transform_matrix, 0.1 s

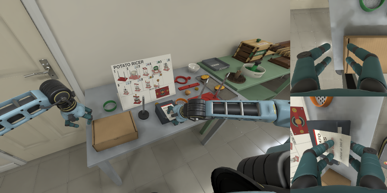R 433 -325 79, 53 -1 -85, -85 2 -53, 21, tips 19 -18 131, 19 20 131, -19 21 131, -19 -20 131. L 533 131 141, 17 -1 -98, -5 -100 0, 36, tips 19 26 131, 19 -26 131, -19 -26 131, -19 26 131. Base. Head -22 44. Camera 129 -32 607, 67 -27 -70, -37 -93 0
right matrix: -0.023 -0.849 0.528 0.433 -1.000 0.018 -0.014 -0.325 0.003 -0.528 -0.849 0.079; gripper: 0.021; thumb: 0.019 -0.018 0.131; index: 0.019 0.020 0.131; middle: -0.019 0.021 0.131; ring: -0.019 -0.020 0.131
left matrix: 0.983 -0.055 0.174 0.533 -0.054 -0.998 -0.012 0.131 0.174 0.002 -0.985 0.141; gripper: 0.036; thumb: 0.019 0.026 0.131; index: 0.019 -0.026 0.131; middle: -0.019 -0.026 0.131; ring: -0.019 0.026 0.131
base: 0.000 0.000 0.000
head: -0.383 0.768

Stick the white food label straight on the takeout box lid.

right matrix: -0.023 -0.849 0.527 0.430 -1.000 0.018 -0.015 -0.325 0.003 -0.528 -0.849 0.081; gripper: 0.012; thumb: 0.019 -0.012 0.131; index: 0.019 0.015 0.131; middle: -0.019 0.017 0.131; ring: -0.019 -0.015 0.131
left matrix: 0.983 -0.055 0.174 0.533 -0.054 -0.998 -0.013 0.131 0.174 0.003 -0.985 0.141; thumb: 0.019 0.027 0.131
